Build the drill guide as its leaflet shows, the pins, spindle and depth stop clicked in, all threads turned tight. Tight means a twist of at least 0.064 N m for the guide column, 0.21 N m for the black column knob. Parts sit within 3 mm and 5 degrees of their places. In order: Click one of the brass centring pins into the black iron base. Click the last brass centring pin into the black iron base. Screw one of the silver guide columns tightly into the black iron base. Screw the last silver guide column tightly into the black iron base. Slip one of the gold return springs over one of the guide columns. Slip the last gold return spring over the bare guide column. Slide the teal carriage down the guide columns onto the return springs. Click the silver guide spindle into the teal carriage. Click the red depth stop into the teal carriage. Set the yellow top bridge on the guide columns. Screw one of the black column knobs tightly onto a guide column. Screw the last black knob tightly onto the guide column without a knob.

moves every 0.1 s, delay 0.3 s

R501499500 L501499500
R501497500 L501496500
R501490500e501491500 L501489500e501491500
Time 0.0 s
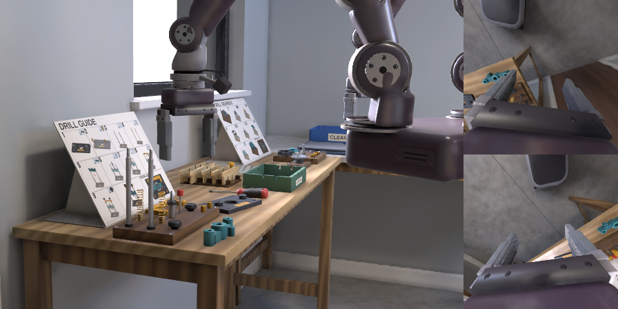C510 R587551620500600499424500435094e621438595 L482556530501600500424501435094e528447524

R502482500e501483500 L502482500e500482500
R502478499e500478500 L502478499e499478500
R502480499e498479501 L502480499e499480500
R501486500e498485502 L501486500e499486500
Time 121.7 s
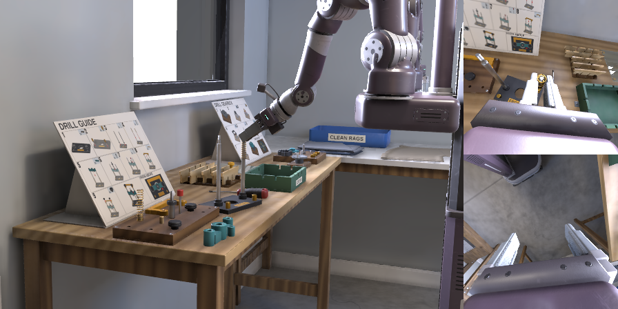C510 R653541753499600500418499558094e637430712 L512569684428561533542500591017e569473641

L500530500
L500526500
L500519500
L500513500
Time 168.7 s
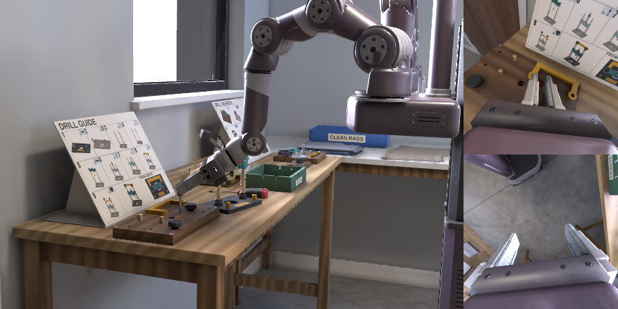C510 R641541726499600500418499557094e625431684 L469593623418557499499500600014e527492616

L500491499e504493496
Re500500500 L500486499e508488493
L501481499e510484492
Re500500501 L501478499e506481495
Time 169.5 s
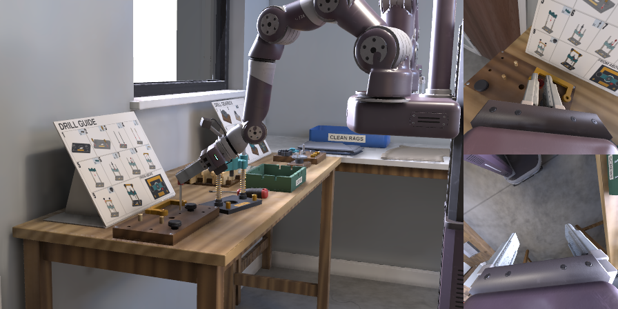C510 R641541726499600500418499557094e625431683 L469584623418557499499500600014e530484613

hold
hold
L502493500500501500500
L505485503500502500500
L510472511500504500500
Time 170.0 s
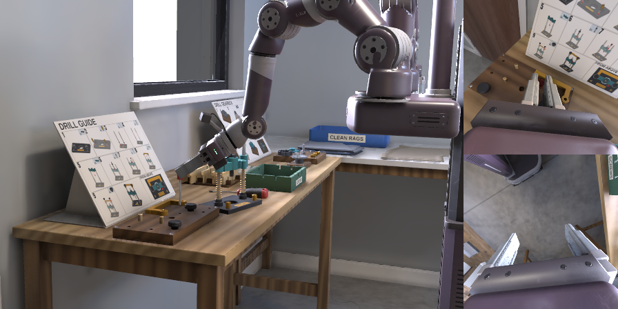C510 R641541726499600500418499557094e625431683 L469582623418557499499500600014e531482613

L516461519500506500500
L522453526500508500500
L526449530500509500500
L528449532500510500500
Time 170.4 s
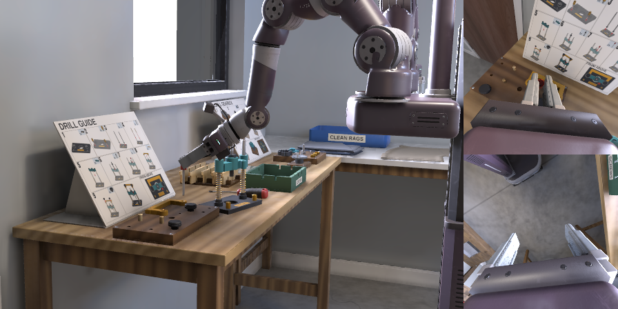C510 R641541726499600500418499557094e625431683 L472572628418557504505500600014e535472613

L528451533500510500500
L529456535500511500500
L531463538500513499500
L533475541500514499500
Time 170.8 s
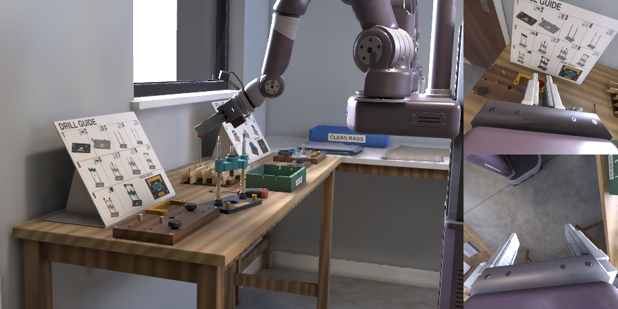C510 R641541726499600500418499557094e625431683 L484551642419557515519500598014e549454613

L536487543501514500500
L537499545501514500500
L536508544500514500500
L530519536500512499500
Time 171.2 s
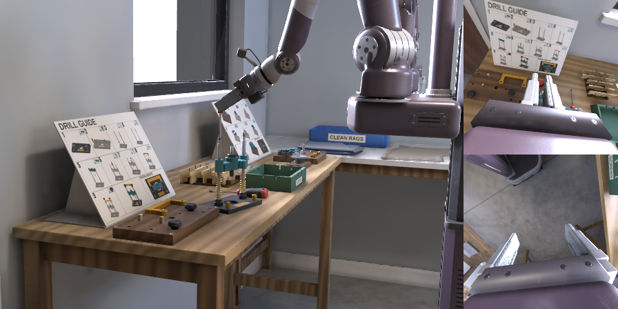C510 R641541726499600500418499557094e625431683 L497540659424557530537500593014e560446613

L522527526501509499500
L512529514501506500500
L505527504
L501519500
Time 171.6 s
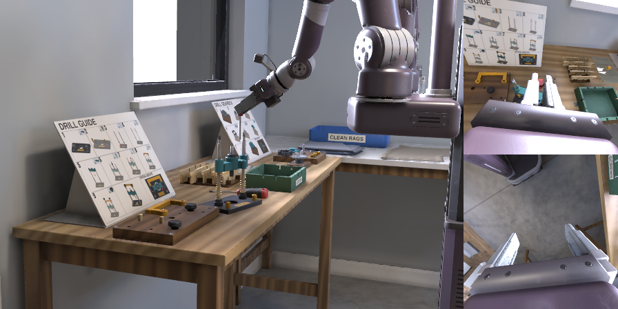C510 R641541726499600500418499557094e625431683 L510547675430557542551500586014e563452621

L500510499
L500504499
hold
hold
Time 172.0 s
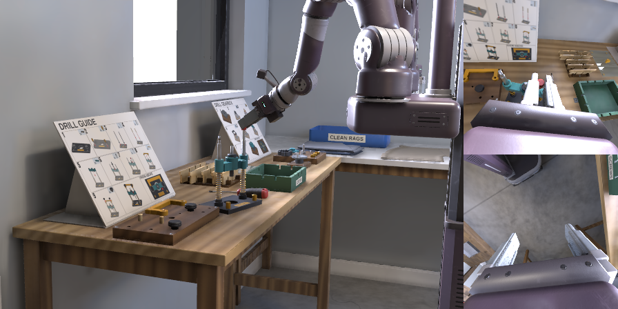C510 R641541726499600500418499557094e625431683 L511555676431557544553500585014e562459625

hold
L500501498
L501502497
L501504497
L501506497501500500500
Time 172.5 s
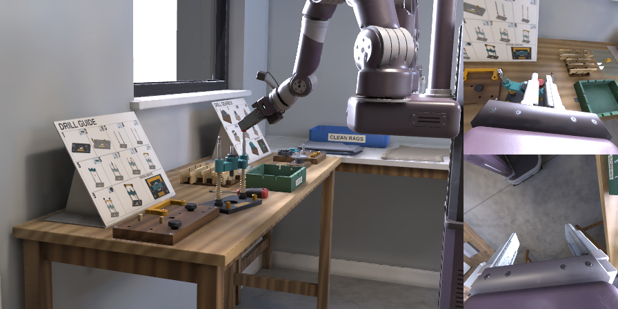C510 R641541726499600500418499557094e625431683 L511556676431557544553500585014e562459625

L500507498
L500507498
L500505498
L500504499
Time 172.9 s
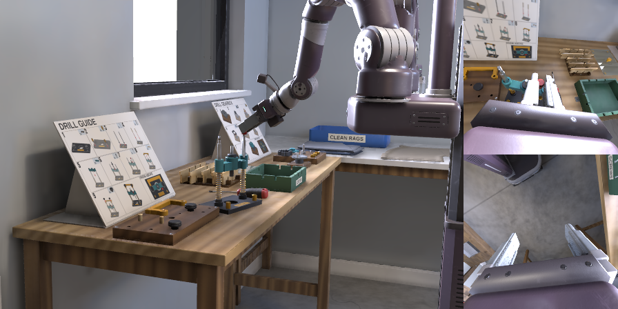C510 R641541726499600500418499557094e625431683 L511558676430557544553500585014e561461626

L500502499
L500501499
L500501499
hold
